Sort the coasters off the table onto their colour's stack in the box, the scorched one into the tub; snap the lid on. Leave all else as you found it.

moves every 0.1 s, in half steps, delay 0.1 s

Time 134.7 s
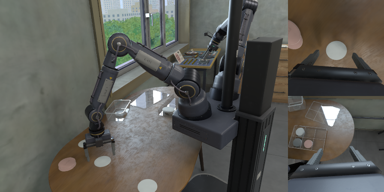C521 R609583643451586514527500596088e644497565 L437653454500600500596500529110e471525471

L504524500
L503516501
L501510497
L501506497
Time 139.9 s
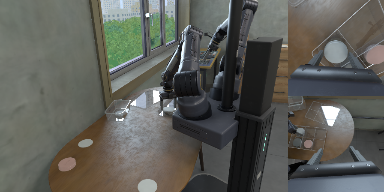C521 R610583643451586514527500596088e644497565 L532650572499600500596501529084e562528537

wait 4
L498500496
hold
hold
hold
L499480498
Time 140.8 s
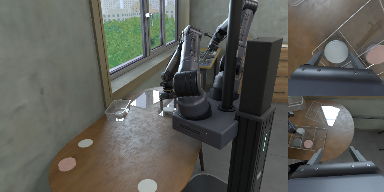C521 R610583643451586514527500596088e644497565 L532650571499600500596501529088e561528537

L498462496
L486452488
L468452476500500500522e487464479
L441460462e464464482
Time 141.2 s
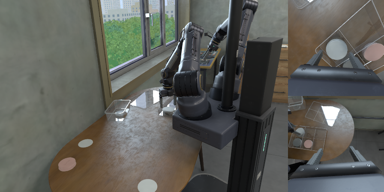C521 R610583643450586514527500596088e644497565 L531644571499600500596501529088e561523534

L420474449e445470488
L407482443e431474490
L406488440e426478490
L408490441e426484490
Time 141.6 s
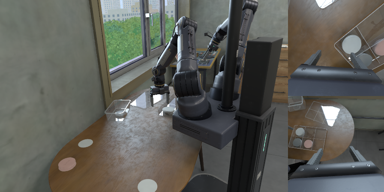C521 R610583643450586514527500596088e644497565 L514637561500600500596500529105e550516531

L406490440e427486487
L406490442e428490484
L408490441e427492481
L409490443e431496479
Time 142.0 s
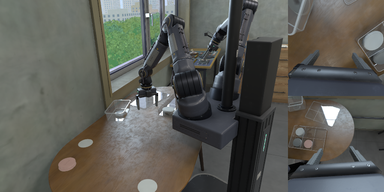C521 R610583643450586514527500596088e644497565 L494636548500600500596500529110e533512527

L409490443e432500478
L408492441e432502478
L412494444e434506478
L412504446e433514480
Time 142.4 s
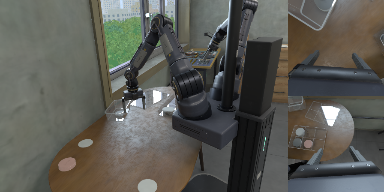C521 R610583643450586514527500596088e644497565 L476634538500600500596500529110e518512522

L412512446e431522481
L412518444e429528480
L409520443e428534478
L412520444e432536476
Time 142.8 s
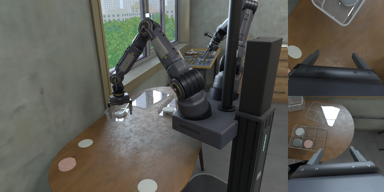C521 R610583643450586514527500596088e644497565 L454636524500600500596500529110e502516518

L411520442e434540476
L409520443e435544473
L412520444e438546472
L411520442e439552469
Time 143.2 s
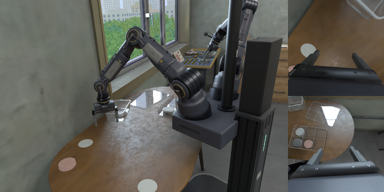C521 R609583643451586514527500596088e644497565 L434641512500600499596500529110e487525512

L411520442e440558466
L415524447e445562467
L424528452e450562464
L447530466e462554472
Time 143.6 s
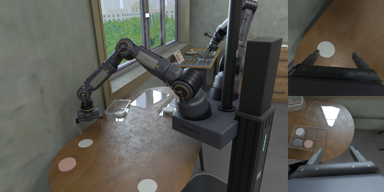C521 R609583643451586514527500596088e644497565 L414646500500600499596500529110e474537505

L470530480e476542484
L488518492e490522496
Le497506499
hold
